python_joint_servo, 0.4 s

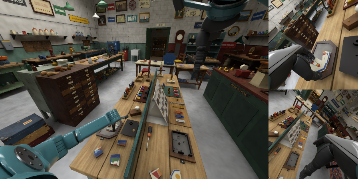R joints 118 -7 -60 59 62 -110 58, 484 46 588, 0 0 -100, 100 0 0, 96, tips 15 -12 123, 21 106 124, 4 106 125. L joints 15 45 -19 100 10 -96 88, 427 459 82, -1 0 -100, -34 -94 1, 44, tips 15 -14 124, 21 -74 125, 4 -71 125. Torso joints 438. Base. Camera 108 50 663, 74 48 -47, 55 -84 0
right.servo_j([2.061, -0.118, -1.039, 1.029, 1.088, -1.919, 1.006])
right.gripper.move(0.096)
right.move_thumb(0.015, -0.012, 0.123)
right.move_index(0.021, 0.106, 0.124)
right.move_middle(0.004, 0.106, 0.125)
left.servo_j([0.265, 0.786, -0.340, 1.752, 0.170, -1.671, 1.529])
left.gripper.move(0.044)
left.move_thumb(0.015, -0.014, 0.124)
left.move_index(0.021, -0.074, 0.125)
left.move_middle(0.004, -0.071, 0.125)
torso.move(0.438)
base.move(0.000, 0.000, 0.000)

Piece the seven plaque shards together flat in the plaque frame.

right.servo_j([2.062, -0.118, -1.039, 1.030, 1.088, -1.920, 1.007])
left.servo_j([0.243, 0.758, -0.325, 1.625, 0.133, -1.596, 1.582])
left.gripper.move(0.030)
left.move_thumb(0.015, -0.028, 0.122)
left.move_index(0.020, -0.065, 0.123)
left.move_middle(0.004, -0.066, 0.123)
